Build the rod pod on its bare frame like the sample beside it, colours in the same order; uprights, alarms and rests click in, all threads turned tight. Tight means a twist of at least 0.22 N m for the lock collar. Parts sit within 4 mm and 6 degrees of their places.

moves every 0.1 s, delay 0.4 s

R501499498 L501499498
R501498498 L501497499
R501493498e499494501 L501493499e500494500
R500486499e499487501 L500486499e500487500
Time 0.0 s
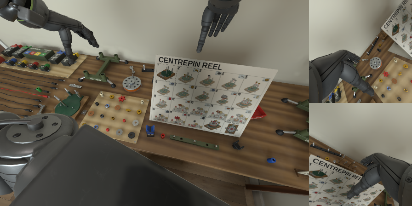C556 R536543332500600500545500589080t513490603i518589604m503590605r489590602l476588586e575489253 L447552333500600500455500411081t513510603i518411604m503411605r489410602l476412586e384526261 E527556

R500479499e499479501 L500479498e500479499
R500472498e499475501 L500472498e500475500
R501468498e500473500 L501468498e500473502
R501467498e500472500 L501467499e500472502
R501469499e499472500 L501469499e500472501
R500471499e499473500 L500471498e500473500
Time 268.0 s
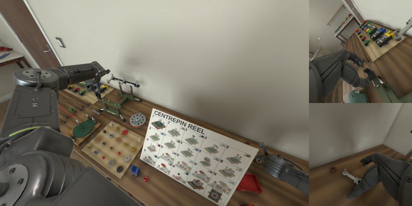C543 R640653311503588548600496501080t512489603i520590604m505588606r492534555l482533550e621574228 L403617404499600499591500458044t512489605i520433605m506432605r492466555l482467550e413551321 E530543

R499491515468510505500t500513500i500489500m500488500
R498498512473508504500t500514500i500489500m500488500
R498501507483505502500t500513500i500489500m500488500
R499502502t500504500i500488500m500488500
Rt500503500i500492500m500495500
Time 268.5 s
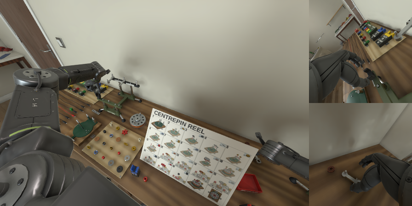C543 R641650314503597525600499494059t512505605i520577605m505577605r492534555l482533550e618570239 L403617404499600499591500458044t512489605i520433605m506432605r492466555l482467550e413552321 E530543

Rt500502500i500494500m500495500
Rt500503499i500499499m500498499
Rt501509498i500496499m500495498r500500498l500500499
Rt500501500i500498500m500499500r499500500l500499500
Rt501506499i500495500m500497500r500500499l500500499
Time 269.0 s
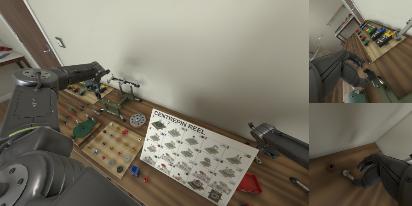C543 R641650316500600500599500487027t512519605i520560606m505559605r492534555l482533550e610571251 L403618403499600499591500458044t512489605i520433605m506432605r492466555l482467550e413551321 E530543

R499500498t500497501i500501500m500501501r500500501l500500501
hold
hold
hold
R500512499
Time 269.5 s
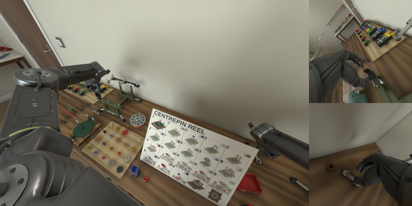C543 R641650317500600500599500487017t513525604i520555605m505556605r491534555l482533550e610572252 L403618403499600499591500458044t512489605i520433605m506432605r492466555l482467550e413551321 E530543

R501524498500500501500t500499500
R501530498
R501526498
R500516498
hold
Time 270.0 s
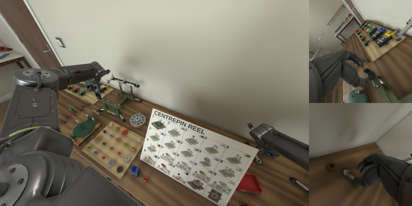C543 R640652317500600500599500487021t513523604i520557605m505556605r492534555l482533550e610572252 L403618403499600499591500458044t512489605i520433605m506432605r492466555l482467550e413551321 E530543

hold
R500500498
hold
hold
Rt500505500i500497500m500495500
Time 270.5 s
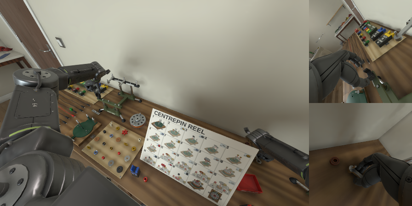C543 R641661316499600500599501487022t513522604i520557605m505556605r492534555l482533550e606578254 L403618403499600499591500458044t512489605i520433605m506432605r492466555l482467550e413551321 E530543

hold
Ri500496500m500495500
Rt500504500i500496500m500495500
Rt500504500m500495500
Rt500504500i500496500m500495500
Rt500499500i500496501m500499500
Ri500496500
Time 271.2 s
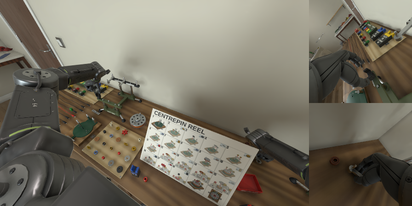C543 R641661316500600500599500487013t513527604i520553605m505551605r492534555l482533550e606579254 L403618403499600499591500458044t512489605i520433605m506432605r492466555l482467550e413551321 E530543

Rt500503499i500500499m500498499
Rt501511497i499498499m500495498r500500499l501500499
Rt501518494i499496498m500492496r500500497l501500498
Rt501519493i499492497m499490495
Rl501500498
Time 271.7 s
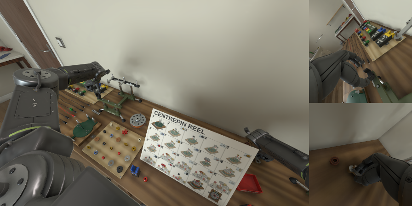C543 R641661316500600500599500487008t513527605i520548606m505548606r492534555l482533550e606579254 L403618403499600499591500458044t512489605i520433605m506432605r492466555l482467550e413551321 E530543

Rr500500498l500500498
Rr500500498
Rr500500498l500500498
hold
Rr500500498l500501498
R500497498500499500500
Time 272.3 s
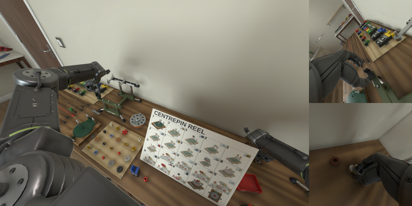C543 R641661316500600500599500487005t513530604i520549605m504547605r492534552l482533547e606579254 L403618403499600499591500458044t512489605i520433605m506432605r492466555l482467550e413551321 E530543

R500483495500495500500
R499466491500488500500r500501498l500501498e525469481
R499444484500477500500e539453461
R497429476500468500500e543445445
R496419471500461501500e540444432
R495415469500458501500i498492497r500501500
R495414469500457501500
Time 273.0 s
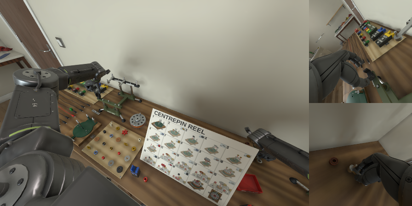C543 R641657315500600500600500492005t513530604i520549605m504547605r492534549l482534544e609575251 L403618403499600499591500458044t512489605i520433605m506432605r492466555l482467550e413551321 E530543

R495416470500458500500
R496424474500462500500
R497437478500468500500r499501499
R498459485500478500500
R499478492
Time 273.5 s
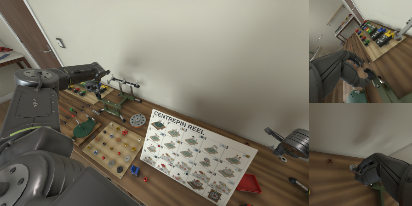C543 R639626306500600500591500542005t513530604i520549605m504547605r492535547l482535543e625554225 L403618403499600499591500458044t512489605i520433605m506432605r492466555l482467550e413552321 E530543

hold
R500498499500499501500
hold
hold
R500499498
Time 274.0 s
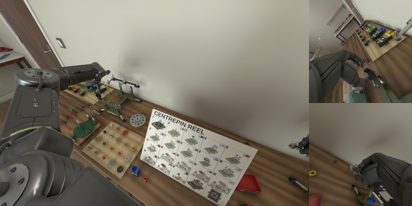C543 R638603298500600500567500574005t513530604i520549605m504547605r491536547l482535543e627548205 L403618404499600499591500458044t512489605i520433605m506432605r492466555l482467550e414552322 E530543

L500493498
L500484498
L500476499
L500471498
L500475498
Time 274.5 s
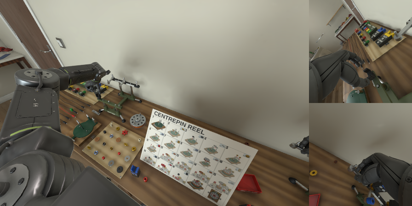C543 R638603298499600500566500575005t513530604i520549605m504547605r491536547l482535543e626548205 L403618404499600499591500458044t512489605i520433605m506432605r492466555l482467550e413552321 E530543

L500483498
Rt500517493 L500492499
hold
hold
hold
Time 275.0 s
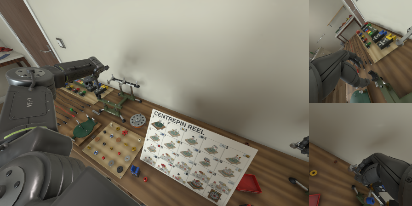C543 R638603298499600500566500575005t513530604i520549605m504547605r491536547l482535543e626548205 L403610404499600499591500458044t512489605i520433605m506432605r492466555l482467550e412550320 E530543

hold
hold
hold
L500500499
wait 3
B500500501
B499501507
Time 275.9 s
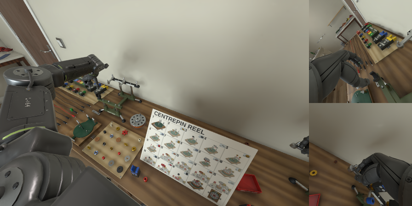C543 R638603298499600500566500575005t513530604i520549605m504547605r491536547l482535543e626548205 L403608404499600499591500458044t512489605i520433605m506432605r492466555l482467550e411549320 E530543

B497502518
B495504532
B494505545
B492506557
B490507566
B489508573
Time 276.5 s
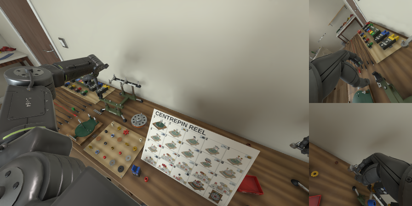C543 R638603298499600500566501575005t513530604i520549605m504547605r491536547l482535543e626548205 L403608404499600499591500458044t512489605i520433605m506432605r492466555l482467550e411549320 E530543

B489508577
B488509579
B488509579
B489508576
B490507571
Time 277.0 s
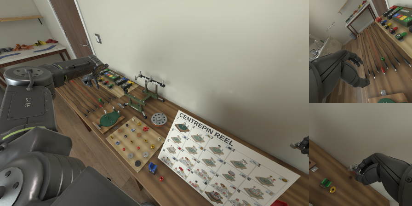C543 R638603298499600500566500575005t513530604i520549605m504547605r491536547l482535543e626548204 L403609404499600499591500458044t512489605i520433605m506432605r492466555l482467550e411549320 E530543

B491507562
B492506552
Rt500516494m500490495 B494505541
B496503528
B498502514
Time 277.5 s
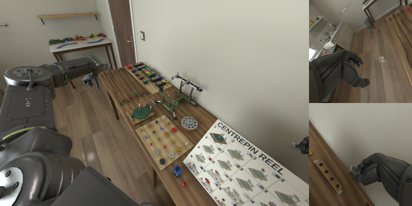C543 R638603298500600500566500575005t513530604i520549605m504547605r491536547l482535543e627548204 L404609404500600499591500458044t512489605i520433605m506432605r492466555l482467550e412549320 E530543

B500500508
B502498515
B504497528
B507496542
B509496554
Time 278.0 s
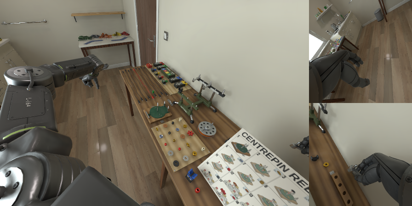C543 R638603298500600500566500575005t512530604i520548605m504547605r491536547l482535543e627548205 L404609404500600499591500458044t512489605i520433605m506432605r492466555l482467550e412549320 E530543

B511495565
B511494572
B512493577
B512493579
B513494578
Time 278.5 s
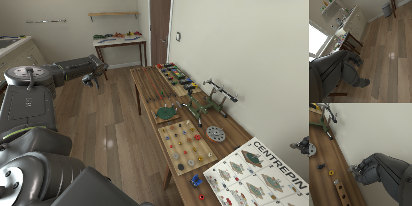C543 R638603298499600500566500575005t512530604i520548605m504547605r491536547l482535543e626548205 L403608404499600499591500458044t512489605i520433605m506432605r492466555l482467550e412549320 E530543

B512494575
B511494570
B510495562
B509496551
B506497539
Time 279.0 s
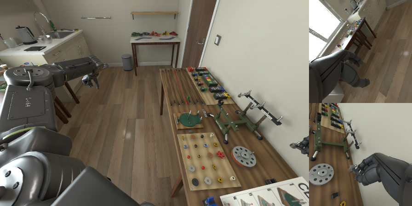C543 R638603298499600500566500575005t512530604i520548605m504547605r491536547l482535543e626548205 L403608404499600499591500458044t512489605i520433605m506432605r492466555l482467550e411549320 E530543

B504497526
B502499512
hold
hold
hold
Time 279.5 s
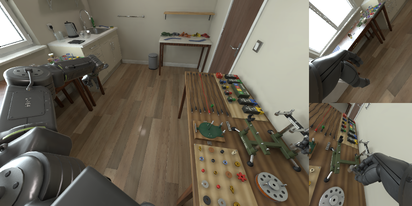C543 R638603298499600500566500575005t512530604i520548605m504547605r491536547l482535543e626548204 L403609404499600499591500458044t512489605i520433605m506432605r492466555l482467550e411549319 E530543

hold
E499500
E486500
E459500
E425500
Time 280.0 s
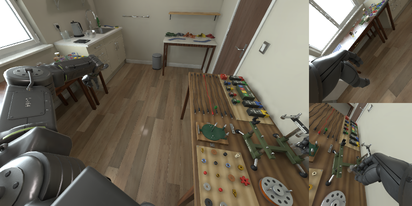C543 R638603298499600500566500575005t512530604i520548605m504547605r491536547l482535543e627548205 L403609404499600499591500458044t512489605i520433605m506432605r492466555l482467550e412549320 E530543

E392500
E368500
E355500
E357500
E373500
E401500
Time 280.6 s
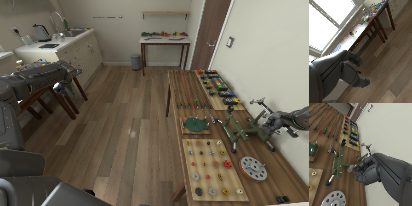C543 R617603329499600500546500589005t512530604i520548605m504547605r491536547l482535543e629548235 L364609375500600499598500481044t512489605i520433605m506432605r492466555l482467550e393549296 E516543

E438500
hold
hold
hold
hold
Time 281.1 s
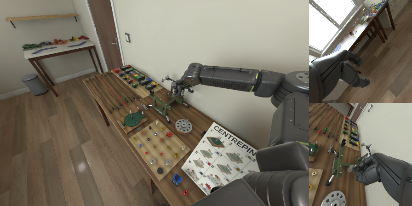C543 R527603380500600500479500598005t512530604i520548605m504547605r491536547l482535543e596548315 L303609253500600499588500548044t512489605i520433605m506432605r492466555l482467550e375549210 E476543

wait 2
R510500512500491500500
R519500526500481500500
R531500543500469501500
R538500554501462501500
R543500561502459502500
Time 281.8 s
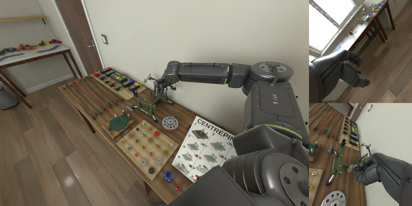C543 R510603382500600500468500595005t512530604i520548605m504547605r491536547l482535543e586548325 L302609231500600499582500558044t512489605i520433605m506432605r492466555l482467550e378549197 E470543

R542502561503459502500
R533506549504466502500
R522510534503474502500
R512509517
R506505506502493501500
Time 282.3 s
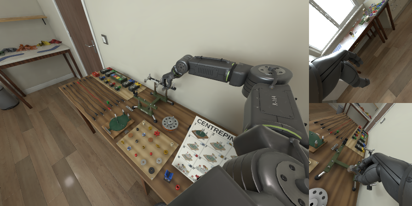C543 R521603398500600498434502575005t512530604i520548605m504547605r491536547l482535543e585550325 L302608231500600499582500558044t512489605i520433605m506432605r492466555l482467550e378549197 E470543

hold
R502500499
hold
hold
hold
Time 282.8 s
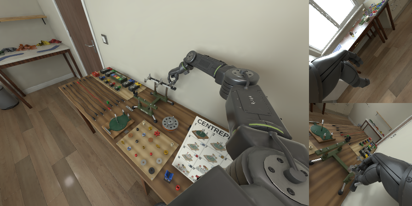C543 R531606412498600500412498548005t512530604i520548605m504547605r491536547l482535543e573556331 L302609231500600499582500558044t512489605i520433605m506432605r492466555l482467550e379549196 E470543

hold
hold
R501499497
hold
hold
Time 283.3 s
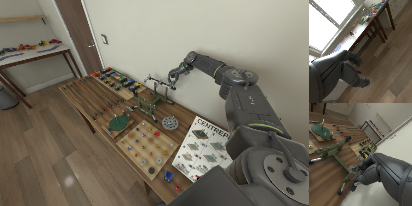C543 R531607413498600501412497548005t512530604i520548605m504547605r491536547l482535543e572557332 L302609231500600499582500558044t512489605i520433605m506432605r492466555l482467550e378549196 E470543

hold
R500499499
R500500499
R500502499500501500500
R500504499500502500500
R501505499
R501505499500502500500
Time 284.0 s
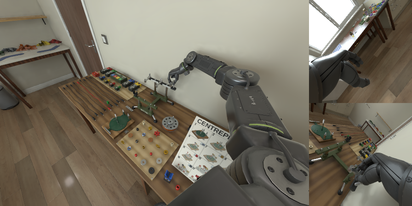C543 R531607412498600501412497548005t512530604i520548605m504547605r491536547l482535543e573557332 L302609231500600499582500558044t512489605i520433605m506432605r492466555l482467550e378549196 E470543

R501506499
R500506499
R500507499
R500507498
R501507498
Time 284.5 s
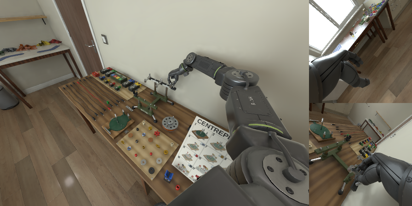C543 R531608412498600501413498550005t512530604i520548605m504547605r491536547l482535543e573557332 L302609231500600499582500558044t512489605i520433605m506432605r492466555l482467550e378549196 E470543

R501507498
R501506499
R500507499
R500507499
R501507498
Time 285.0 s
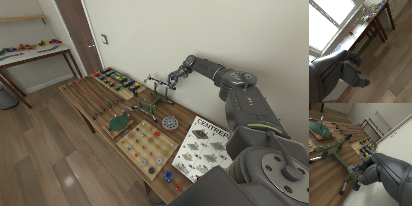C543 R531611412498600501413498550005t512530604i520548605m504547605r491536547l482535543e573559332 L302609231500600499582500558044t512489605i520433605m506432605r492466555l482467550e378549196 E470543

R501506498
R501505498t501516494i498491496m500489494
R501505499
R501506499
R501506499i499492497m499490495
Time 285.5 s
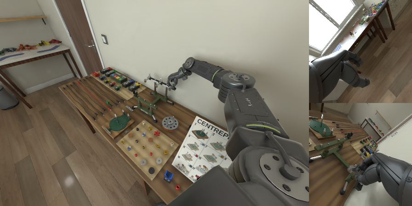C543 R530615412498600501414498550005t512530604i520548605m504547605r491536547l482535543e572560332 L302609231500600499582500558044t512489605i520433605m506432605r492466555l482467550e378549196 E470543

hold
hold
hold
hold
R500499499500499500500t501509498i500496499m500495498
